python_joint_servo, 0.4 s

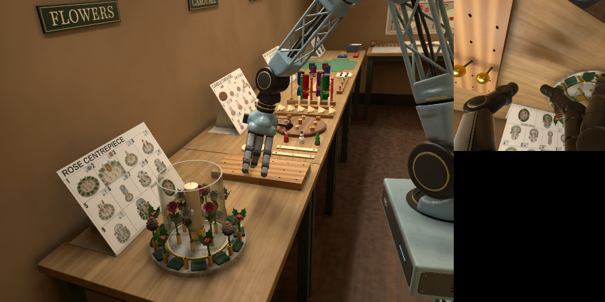R joints 54 19 24 123 4 29 -134, 565 -273 162, 25 4 -97, -15 99 0, 43, tips 0 -34 176, 30 124 157, 0 32 178, -30 124 157. Torso joints 452. Camera 377 817 692, 23 -88 -41, -97 -22 -7
arm.servo_j([0.945, 0.329, 0.424, 2.139, 0.069, 0.508, -2.335])
arm.gripper.move(0.043)
arm.move_thumb(0.000, -0.034, 0.176)
arm.move_index(0.030, 0.124, 0.157)
arm.move_middle(0.000, 0.032, 0.178)
arm.move_ring(-0.030, 0.124, 0.157)
torso.move(0.452)

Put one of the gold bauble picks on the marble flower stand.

arm.servo_j([0.973, 0.497, 0.392, 1.885, -0.054, 0.678, -2.473])
arm.gripper.move(0.044)
arm.move_index(0.030, 0.125, 0.157)
arm.move_middle(0.000, 0.033, 0.178)
